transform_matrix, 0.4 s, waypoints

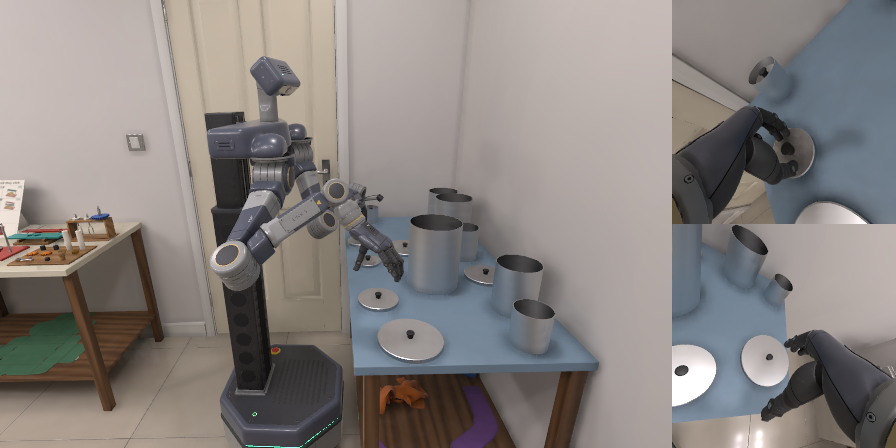R 373 -342 944, 0 0 -100, 94 -34 0, 96, tips 15 -12 123, 21 106 124, 4 106 125, -13 107 122, -28 104 102. L 343 437 790, 0 0 -100, -11 -99 0, 40, tips 15 -19 124, 23 -74 126, 6 -74 125, -10 -40 66, -21 -39 60. Base. Camera 324 -1205 1378, -6 94 -33, 100 6 -3
right matrix: 0.342 0.940 0.001 0.373 0.940 -0.342 0.000 -0.342 0.000 0.001 -1.000 0.944; gripper: 0.096; thumb: 0.015 -0.012 0.123; index: 0.021 0.106 0.124; middle: 0.004 0.106 0.125; ring: -0.013 0.107 0.122; little: -0.028 0.104 0.102
left matrix: 0.994 -0.106 0.001 0.343 -0.106 -0.994 0.002 0.437 0.001 -0.002 -1.000 0.790; gripper: 0.040; thumb: 0.015 -0.019 0.124; index: 0.023 -0.074 0.126; middle: 0.006 -0.074 0.125; ring: -0.010 -0.040 0.066; little: -0.021 -0.039 0.060
base: 0.000 0.000 0.000

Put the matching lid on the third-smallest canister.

left matrix: 0.994 -0.106 0.001 0.342 -0.106 -0.994 0.002 0.437 0.001 -0.002 -1.000 0.787; gripper: 0.015; thumb: 0.015 -0.032 0.124; index: 0.023 -0.061 0.125; middle: 0.006 -0.061 0.125; ring: -0.010 -0.041 0.066; little: -0.021 -0.039 0.059
